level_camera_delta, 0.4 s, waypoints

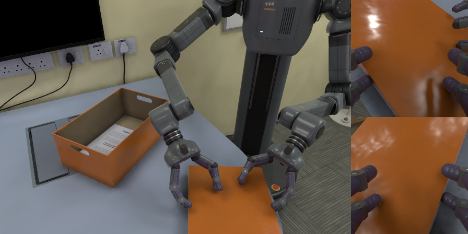R 78 652 554, 45 62 -64, -89 22 -41, 84, tips 22 -52 176, 22 51 176, -22 55 176, -22 -51 176. L 253 653 564, -66 54 -52, -70 -19 69, 99, tips 22 59 176, 22 -59 176, -22 -63 176, -22 59 176. Camera 716, 0 56 83, 100 0 0

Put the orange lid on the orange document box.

R466447541499505499501t500500500i500500500m500487500r500500500 L460445534500507501501t500500500i500500500m500513500r500500500
